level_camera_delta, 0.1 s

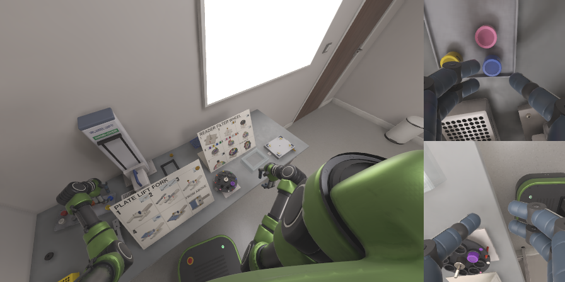R 291 762 345, -11 99 5, 36 9 -93, 30, tips 0 -24 146, 12 23 146, -12 23 146. L -604 824 282, 0 100 0, -23 0 97, 31, tips 0 25 145, 12 -24 147, -12 -23 147. Base. Camera 1678, 0 77 64, 100 0 0

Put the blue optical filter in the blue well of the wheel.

R500500500500500500501t500500500i500500500m500499500 L500524500500500500501t500500500i500500500m500500500 B500500500
